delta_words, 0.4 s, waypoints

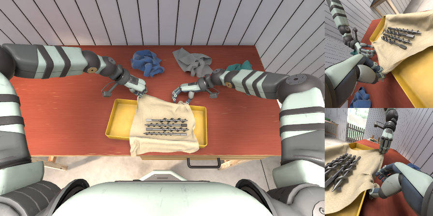R 82 632 364, -37 82 -44, -91 -23 34, 37, tips 12 15 104, 18 64 106, 3 64 105, -11 64 102. L -101 592 377, 1 100 8, -100 0 8, 0, tips 11 -34 104, 19 -40 105, 3 -42 106, -11 -38 102. Base. Head 0 62. Camera 1516, 0 88 47, 100 0 0

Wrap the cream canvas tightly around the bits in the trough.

R right 1 near 1 tipaway 0 close 10t500505500i500493500m500496500r500494500 L right 0 open 1t508461474i495525485m502514491r500500500 B500500500 E501499
